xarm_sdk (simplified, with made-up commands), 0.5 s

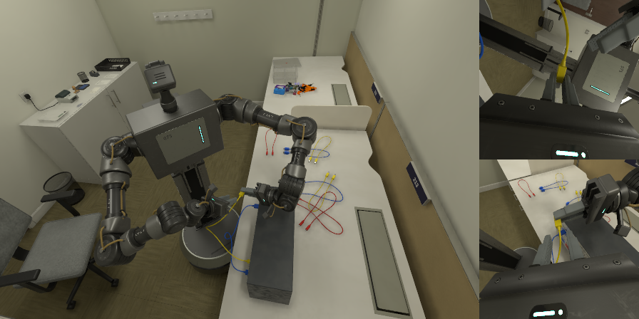R 405 54 348, -24 81 -54, 89 41 22, 29. L 381 134 314, -82 -52 -24, -12 -25 96, 13. Base. Camera 924 -139 1127, -63 31 -71, 52 85 -9
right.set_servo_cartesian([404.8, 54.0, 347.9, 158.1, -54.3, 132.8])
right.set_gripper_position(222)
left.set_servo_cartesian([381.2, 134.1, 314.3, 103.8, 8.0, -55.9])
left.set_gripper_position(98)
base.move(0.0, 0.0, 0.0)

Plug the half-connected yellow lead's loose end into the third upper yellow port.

right.set_servo_cartesian([403.5, 58.8, 344.8, 158.1, -54.3, 132.8])
left.set_servo_cartesian([382.7, 131.4, 314.7, 103.5, 8.2, -55.9])
left.set_gripper_position(0)
base.move(0.1, 0.0, 0.0)
